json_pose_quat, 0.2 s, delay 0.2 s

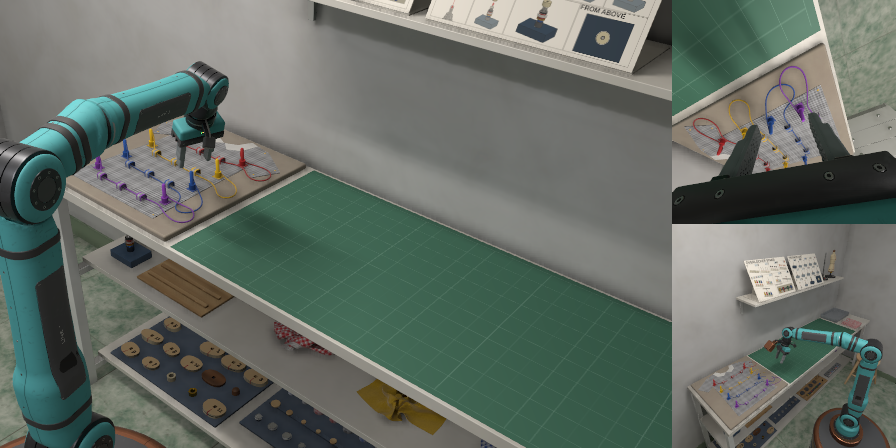R 554 328 192, 2 34 -94, -100 5 0, 60. Base. Camera -240 -1155 1054, 54 65 -53, 78 -62 4
{"arm": {"position": [0.554, 0.328, 0.192], "rotation": [0.126, -0.677, 0.715, 0.122], "gripper": 0.060}, "base": [0.000, 0.000, 0.000]}

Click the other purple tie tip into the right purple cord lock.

{"done": true}
